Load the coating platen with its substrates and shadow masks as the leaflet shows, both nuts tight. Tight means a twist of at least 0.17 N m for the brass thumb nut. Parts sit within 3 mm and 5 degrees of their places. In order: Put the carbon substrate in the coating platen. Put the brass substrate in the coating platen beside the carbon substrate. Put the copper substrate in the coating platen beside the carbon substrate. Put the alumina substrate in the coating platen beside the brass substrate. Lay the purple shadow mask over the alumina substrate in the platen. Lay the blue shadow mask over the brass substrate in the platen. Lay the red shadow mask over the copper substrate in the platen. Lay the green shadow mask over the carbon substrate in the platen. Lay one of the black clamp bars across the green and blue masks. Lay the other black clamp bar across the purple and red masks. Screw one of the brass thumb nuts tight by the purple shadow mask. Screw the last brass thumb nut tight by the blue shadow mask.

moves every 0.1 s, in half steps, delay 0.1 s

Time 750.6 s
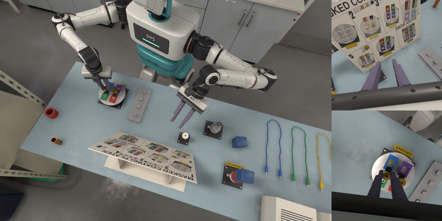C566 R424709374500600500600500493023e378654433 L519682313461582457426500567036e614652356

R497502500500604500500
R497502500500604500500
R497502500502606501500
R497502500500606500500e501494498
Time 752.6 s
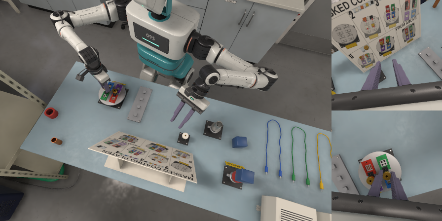C566 R423709374500600499435500576023e378651433 L519682313461582457426500567036e614651356

R499500502501604498500
R499500502500602500500
R499500502500602500500
R499500502500604500500
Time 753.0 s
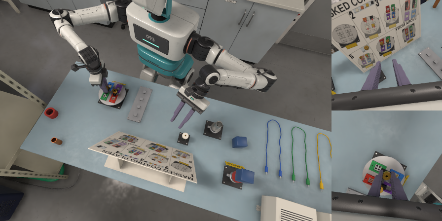C566 R423709374500600500508500600023e378649434 L519682313461582457426500567036e614653356

R499500502500598500500
R497500500500560500500
R497500500500520500500
hold
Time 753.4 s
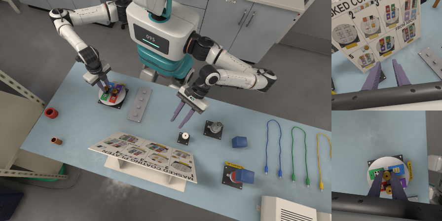C566 R423709374500600500560500580023e378648434 L519682313461582457426500567036e614653356

hold
R497500500500498500510
R497500500500496500509
R497500500500484500500
R497500500500468500500
R500500500500436500500
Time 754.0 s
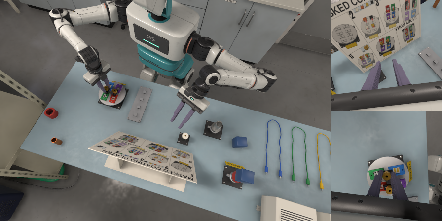C566 R423709374500600500556500583033e378648434 L519682313461582457426500567036e614653356

R501500498500406500500
R501500498500394500500
R500500500500392500500e500496500
R500500500500392500500
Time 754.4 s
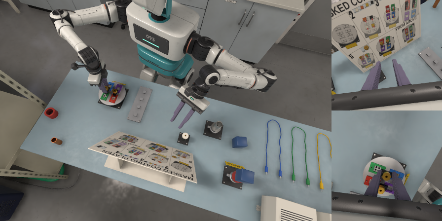C566 R423709374500600500497500600032e378650434 L518682313461582457426500567036e614653356

R500500500500392500500
R500500500500392500500
R500500500500392500500
R502500501500392500500
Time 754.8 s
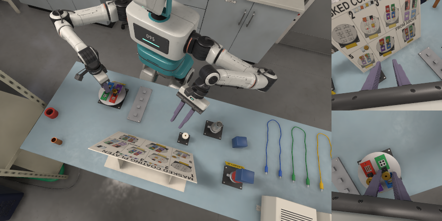C566 R423709374500600500425500566032e378650433 L518682313461582457426500567036e614652356

R500500500500392500500
R500500500500392500500
R500500500500394500500
R500500500500392500500
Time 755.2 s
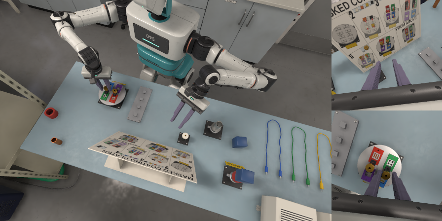C566 R423709374500600500400500490032e378652433 L518682313461582457426500567036e614652356

R500500500500392500500e500500500
R500500500500392500500
R500500500500392500500
R500500500501392498500
